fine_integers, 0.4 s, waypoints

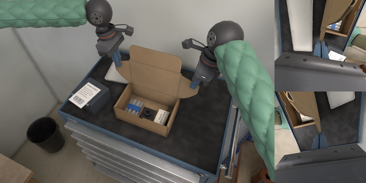R 854 -37 180, -6 20 -98, 96 27 0, 2. L 775 252 179, 5 -20 -98, -96 -26 0, 2. Base. Camera 404 -189 705, 45 43 -78, 64 -76 -5
85425,-3657,18030,-17927,-23656,-1878,182,77469,25200,17852,23850,-18223,2535,182,0,0,0

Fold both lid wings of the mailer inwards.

84440,-3756,17972,-20307,-21798,-2082,2,76507,24763,17880,25836,-15710,2662,36,2,-1,-4
